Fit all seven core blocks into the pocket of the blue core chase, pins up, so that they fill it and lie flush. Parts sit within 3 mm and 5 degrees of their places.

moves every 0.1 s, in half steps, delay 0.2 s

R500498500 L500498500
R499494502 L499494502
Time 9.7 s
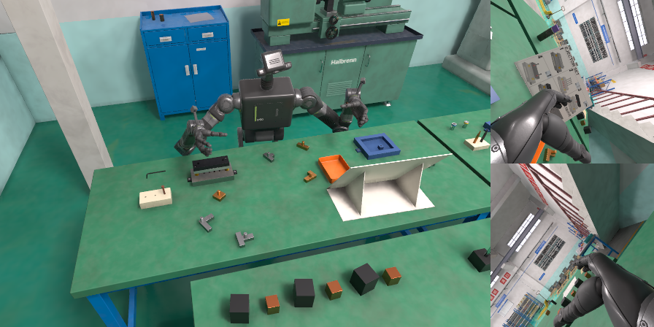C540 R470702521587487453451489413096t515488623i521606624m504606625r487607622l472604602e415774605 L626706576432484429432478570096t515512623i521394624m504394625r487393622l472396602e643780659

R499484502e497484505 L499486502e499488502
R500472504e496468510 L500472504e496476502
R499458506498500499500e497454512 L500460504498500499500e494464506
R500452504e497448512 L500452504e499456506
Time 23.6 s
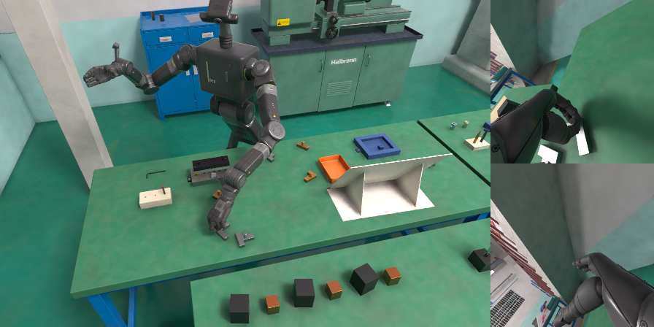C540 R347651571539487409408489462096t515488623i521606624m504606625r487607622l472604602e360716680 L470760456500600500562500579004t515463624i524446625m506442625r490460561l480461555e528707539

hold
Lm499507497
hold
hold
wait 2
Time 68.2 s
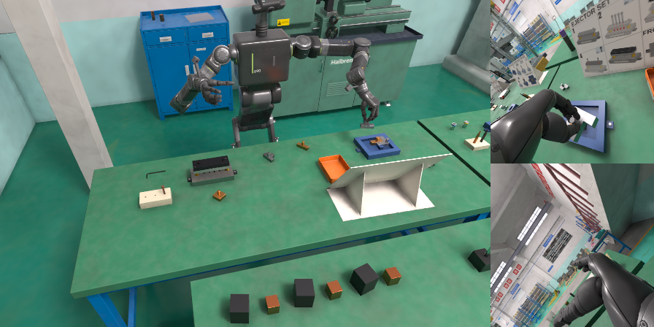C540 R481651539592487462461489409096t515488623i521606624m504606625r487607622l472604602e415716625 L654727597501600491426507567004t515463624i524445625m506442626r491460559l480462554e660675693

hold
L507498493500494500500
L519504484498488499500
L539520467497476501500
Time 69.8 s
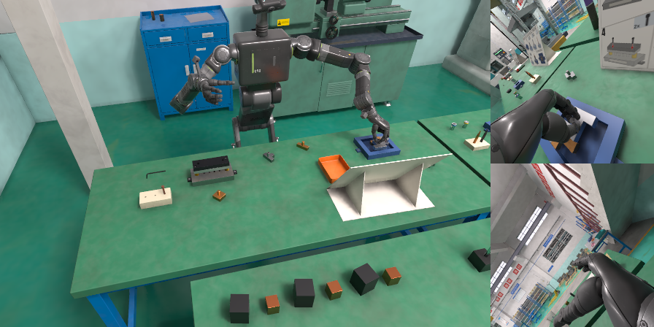C540 R482651539592487463461489409096t515488623i521606624m504606625r487607622l472604602e415716625 L669752584504599489408508538004t515463624i524445625m506442626r491460559l480462554e656689675

hold
hold
L501494503
hold
L499494502
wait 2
L496494502499500497500
L496496502499500495500
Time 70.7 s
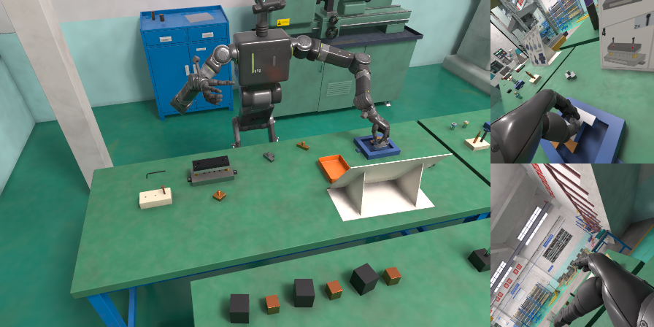C540 R482651539592487463461489409096t515488623i521606624m504606625r487607622l472604602e415716625 L670752584504599489408508538004t515463624i524445625m506442626r491460559l480462554e656689676

L496498502
L496500502499502497500
L497502501
L499504502
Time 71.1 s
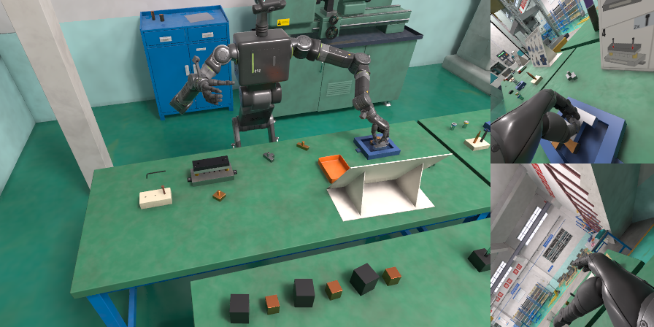C540 R482651539592487463461489409096t515488623i521606624m504606625r487607622l472604602e415716625 L669752584506599489408510538004t515463624i524445625m506442626r491460559l480462554e656690676

L499506502
L499506502
L499508502
L499508502
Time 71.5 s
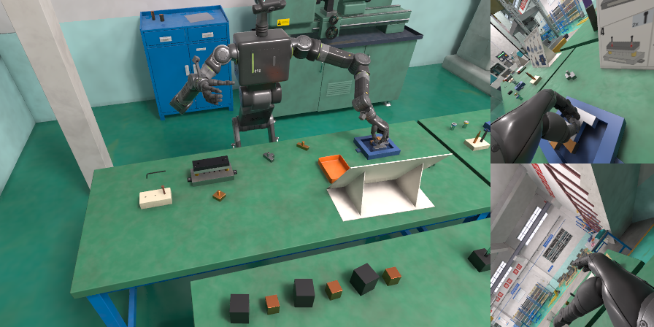C540 R482651539592487463461489409096t515488623i521606624m504606625r487607622l472604602e415716625 L669754584506599489408510539004t515463624i524445625m506442626r491460559l480462554e656690675

L497508501
L497506501
L499504502
L502500501
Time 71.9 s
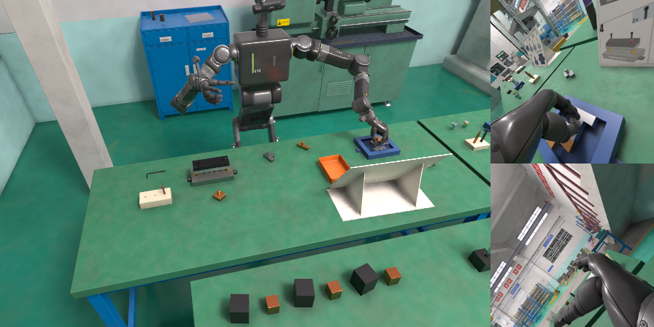C540 R482651539592487463461489409096t515488623i521606624m504606625r487607622l472604602e415716625 L669757584506599489408510539004t515463624i524445625m506442626r491460559l480462554e656691675

L500498500
hold
hold
Lt501491498i499504499m500505498
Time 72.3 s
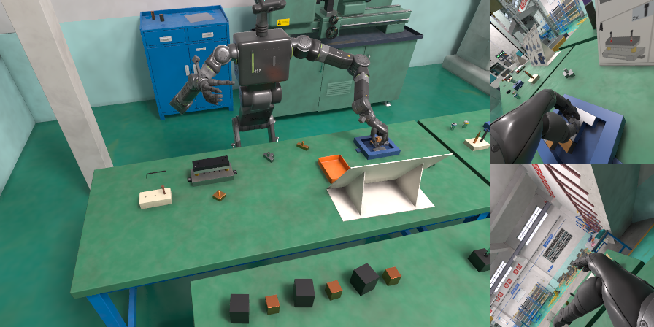C540 R482651539592487463461489409096t515488623i521606624m504606625r487607622l472604602e415716625 L670757584506599489408510539004t515463624i524445625m506442626r491460559l480462554e656692675

L499494502t500501500i500501500m500501500
Li500499500m500499500
Lt500501500i500498500m500498500
Lt500501499i500498499m500498499
Lt500502499i500497499m500497499
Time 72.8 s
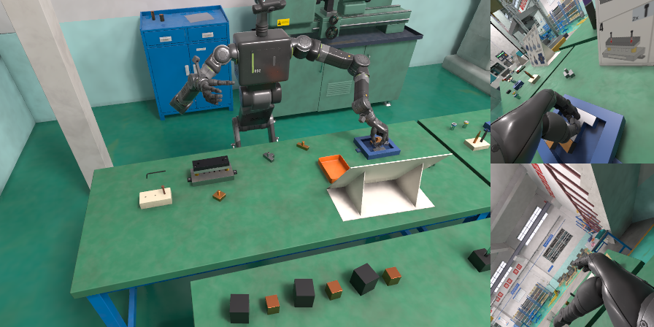C540 R481651539592487463461489409096t515488623i521606624m504606625r487607622l472604602e415716625 L670757584506599489408510539008t515465625i525444626m506441626r491460559l480462554e656692675

Lt500505500i499494500m500495500r500500502l500500501
Lt500504500m500496500r500500503l500500503
Lm500499500r500500503
L499500502
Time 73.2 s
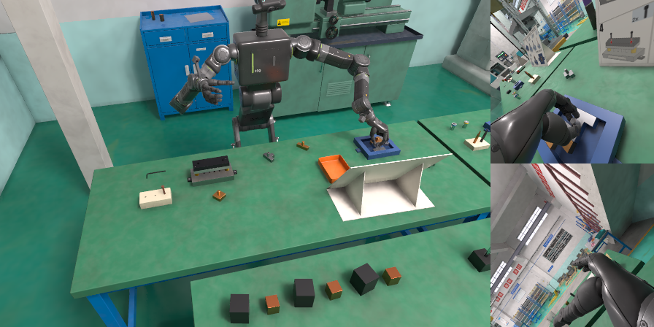C540 R481651539592487463461489409096t515488623i521606624m504606625r487607622l472604602e415716625 L670757584507599489408510539016t515468624i524439625m506437625r491460560l479462555e656692675

Lr499500502l500500501
L499500502l500500501
Lr500500502
Lr500500502l500499501
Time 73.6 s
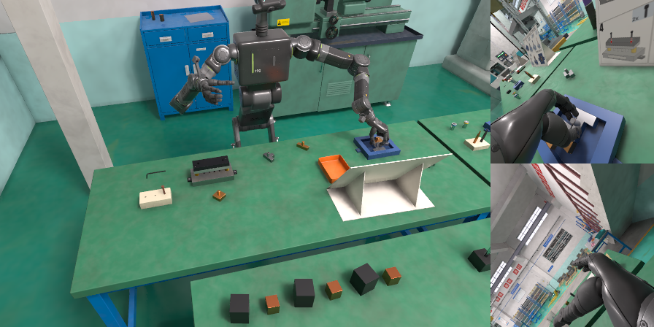C540 R481651539592487463461489409096t515488623i521606624m504606625r487607622l472604602e415716625 L670757584506599489408510539018t515470624i524437626m506437625r490460563l479462558e656692675

hold
L499492502t500505500i500495500m500495500r500500502l500499501
L497482501r500499501
L487468499500502500500l500500501e504484500
L469458497500506500500
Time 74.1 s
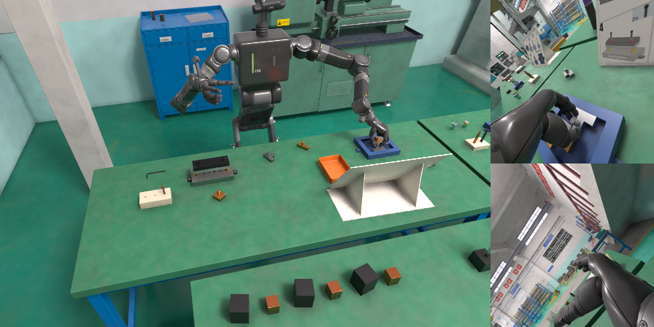C540 R481651539592487463461489409096t515488623i521606624m504606625r487607622l472604602e415716625 L670756584507599489408510538025t515473624i524433626m506433625r490460566l479461559e656691675

L438456495495510497500
L403468494486516489500
L372478495473522479500
L355484496462524474500
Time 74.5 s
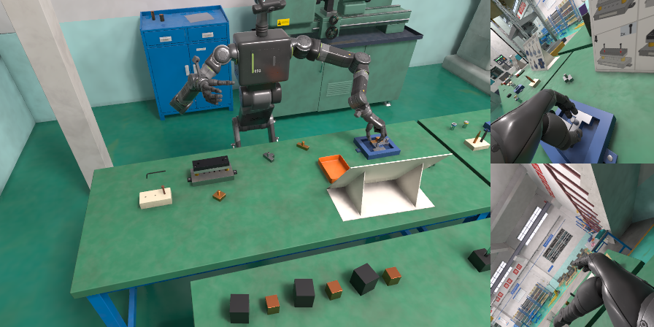C540 R481651539592487463461489409096t515488623i521606624m504606625r487607622l472604602e415716625 L658749583509598484411515544028t515475624i524432626m506432625r490460566l478461560e656689676

L346486495455526475500e482544480
L344490494451526477500e475554468
L347490493452528482500e465564462
L347492493454528486500e458572461
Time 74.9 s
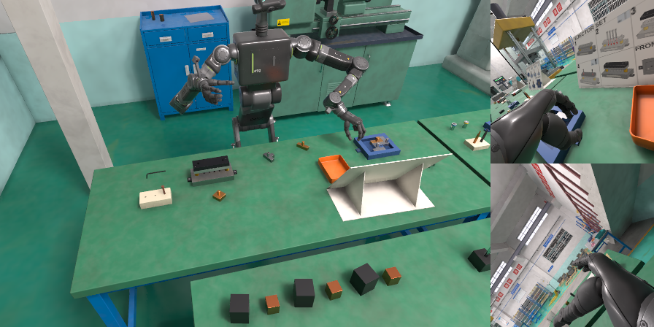C540 R481651539592487463461489409096t515488623i521606624m504606625r487607622l472604602e415716625 L630745581520587455424543550028t515475624i524432626m506432625r490460566l478461560e653697672

L348494492460528492500e452570456
L349496490468530499500e445566452
L350496488479530504500e444556449
L350498488491530506500e442548446
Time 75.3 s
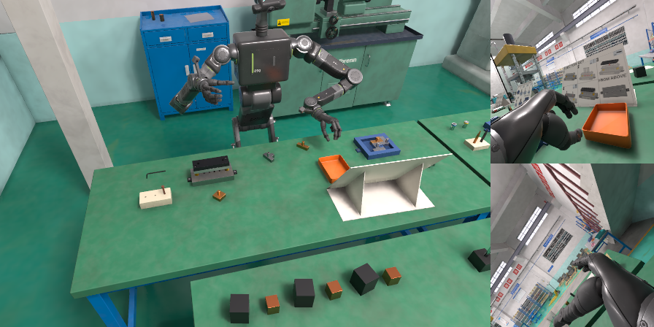C540 R481651539592487463461489409096t515488623i521606624m504606625r487607622l472604602e415716625 L600743578513571430437560549028t515475624i524432626m506432625r490460566l478461560e644711664

L351498487505530508500e439538439
L351502484518530509500e434530432
L353502483530530504500e428520423
L353502480541530502500e416508416
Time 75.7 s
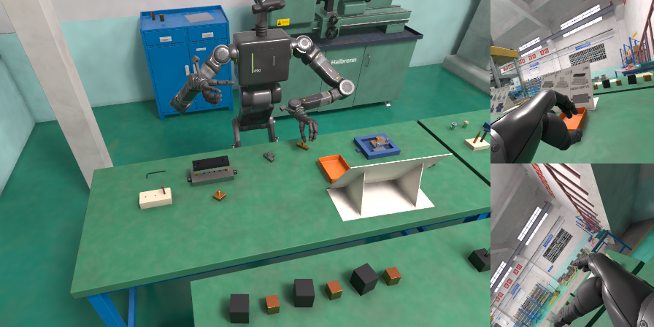C540 R481651539592487462461489409096t515488623i521606624m504606625r487607622l472604602e415716625 L570744576496572430445556561028t515475624i524432626m506432625r490460566l478461560e632719652

L357504481550528495500e404498408
L363506482556526489500e392488408
L384514483558522486500e393482418
L411520485557516483500e401478432
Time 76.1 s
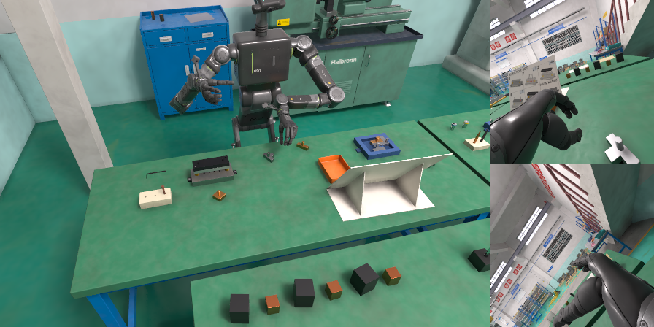C540 R481651539592486462461489409096t515488623i521606624m504606625r487607622l472604602e415716625 L541746573488590458460534585028t515475624i524432626m506432625r490460566l478461560e613720635

L445526490554510481500e418478450
L473526495545506483500e438482467
L492518498531502488500e462488482
L502508501515500495500e482494491
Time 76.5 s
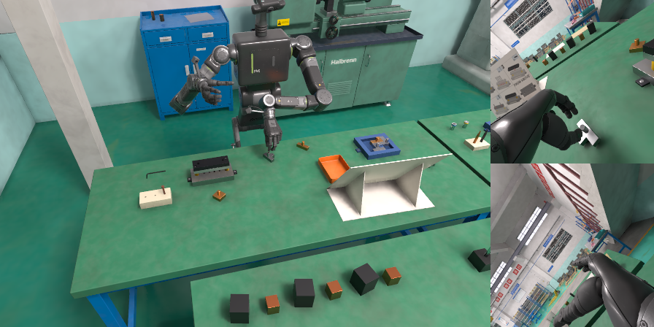C540 R481651539592486462461489409096t515488623i521606624m504606625r487607622l472604602e415716625 L528751571498600493470506595028t515475624i524432626m506432625r490460566l478461560e596716624

hold
hold
hold
hold
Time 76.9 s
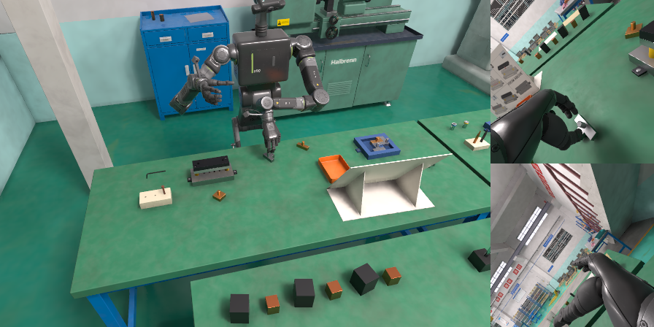C540 R481651539592486463461489409096t515488623i521606624m504606625r487607622l472604602e415716625 L528752571500600500470500595028t515475624i524432626m506432625r490460566l478461560e594715623

hold
hold
L503498502
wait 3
L502512501t500495500i500506500m500505500
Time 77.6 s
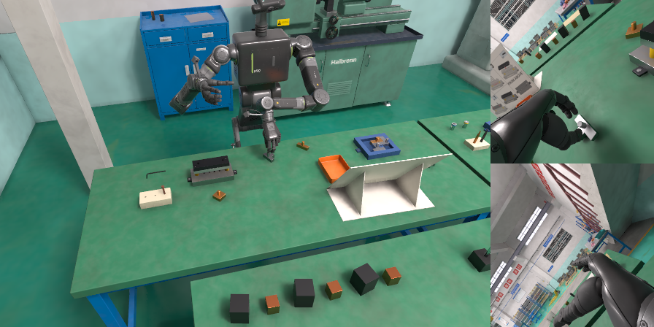C540 R481651539592487463461489409096t515488623i521606624m504606625r487607622l472604602e415716625 L528752571500600500470500595028t515475624i524432626m506432625r490460566l478461560e594715623

L502526501
L502534501t500495500i500506500m500505500
L502530501t500496500i500506500m500505500
L501524503t500496500i500506500m500505500
L502514504t500496500i500507500m500505500
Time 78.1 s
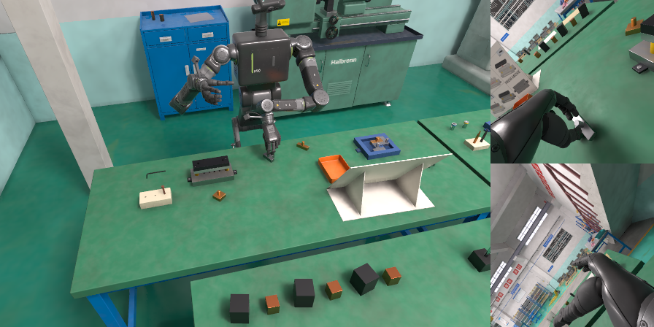C540 R481651539592487463461489409096t515488623i521606624m504606625r487607622l472604602e415716625 L528758571500600500470500595017t515469624i524438626m506437625r490460566l478461560e594717625

Lt500496500i500507499m500505500
Lt500496500i500502499m500505500
Lt500497499i499504499m500502499
Lt501489496i498507498m500505497r500500498l501499498
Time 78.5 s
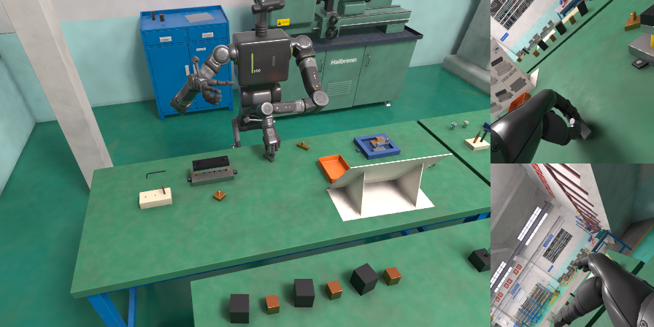C540 R481651539592487463461489409096t515488623i521606624m504606625r487607622l472604602e415716625 L528760571500600500470500595008t516466625i524445626m506442626r490460566l478461560e594718625

Lt501485494i498509497m499507496r500500497
Ll501500497
Lt501485495i498509497m499507497r500500497l500500497
L502498501i498508497r500500497
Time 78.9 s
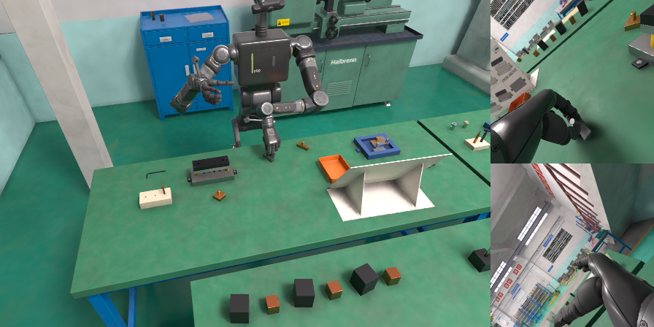C540 R481651539592487463461489409096t515488623i521606624m504606625r487607622l472604602e415716625 L528760571500600500470500595005t515464624i524446626m506443625r490460564l479460558e594718625

Lr500500497l500500498
Lr500500497l501499498
hold
Ll501502500
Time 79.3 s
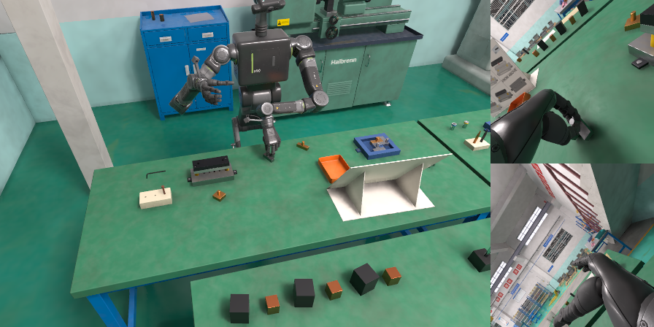C540 R481651539592487463461489409096t515488623i521606624m504606625r487607622l472604602e415716625 L528761571500600500470500595004t515464624i524447625m506443625r490460560l479460555e594718625

hold
hold
hold
Ll501500500
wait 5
L502490501
L502478501
L502458501
L501440503e499476483
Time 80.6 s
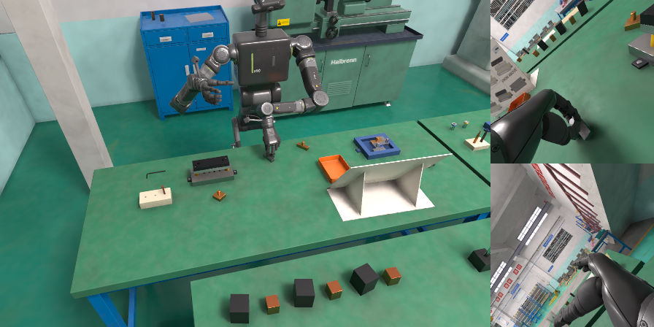C540 R481651539592487463461489409096t515488623i521606624m504606625r487607622l472604602e415716625 L528760571500600500470500595004t515464624i524447625m506443625r491460559l480462554e594718625

L501432503e498470480
L501434503e498472480
L501458503
hold
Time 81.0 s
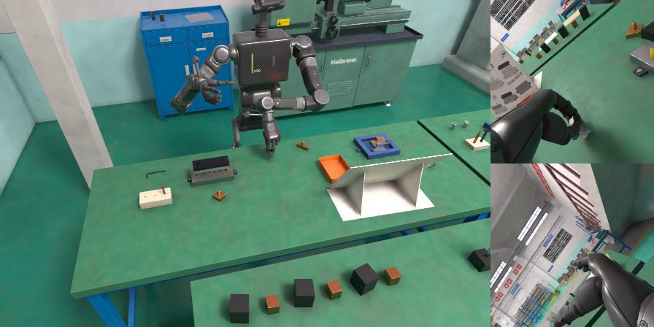C540 R481651539592486463461489409096t515488623i521606624m504606625r487607622l472604602e415716625 L528749571500600500470500595004t515464624i524447625m506443626r491460559l480462554e595713622

hold
hold
L510490511
L522482521500502500500
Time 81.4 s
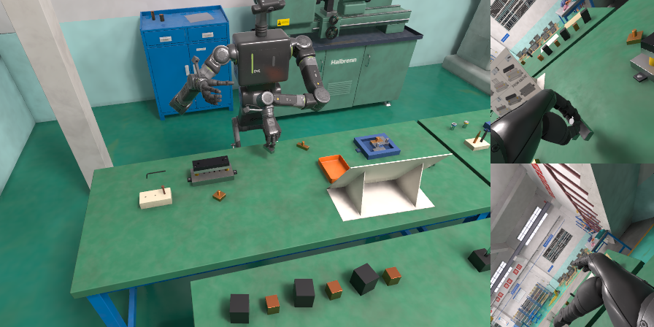C540 R481651539592487463461489409096t515488623i521606624m504606625r487607622l472604602e415716625 L528746571500600500470500595004t515464624i524447625m506443626r491460559l480462554e594712621

L546480535500506500500
L568482546498508499500
L594488553498510499500e599498542
L612492550500512500500e616490556
